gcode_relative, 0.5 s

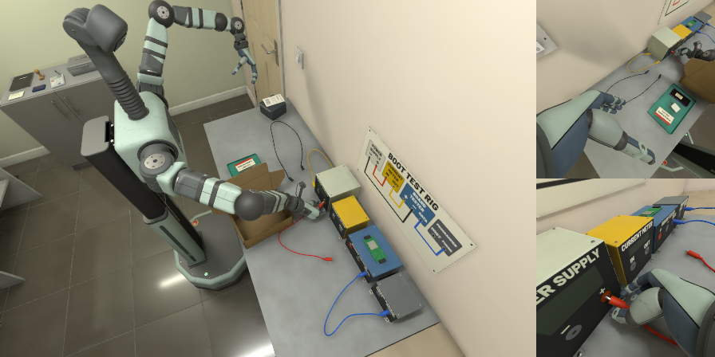R 587 -317 39, 70 39 -60, 28 -92 -27, 13, tips 12 21 104, 13 58 105, 6 37 62, -9 34 55. L 473 250 372, -61 -42 -68, -79 23 57, 81, tips 13 10 103, 18 -89 104, 3 -89 105, -11 -90 102. Base. Camera 273 -797 1034, 13 58 -81, 93 -34 -10

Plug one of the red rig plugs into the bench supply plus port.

T1 G91 G1 X0.3 Y-0.1 Z-0.9 A0.0 B0.0 C0.0 S6.0
T1 M100 (thumb) 0.1 4.2 0.0
T1 M100 (index) 0.2 -4.4 0.1
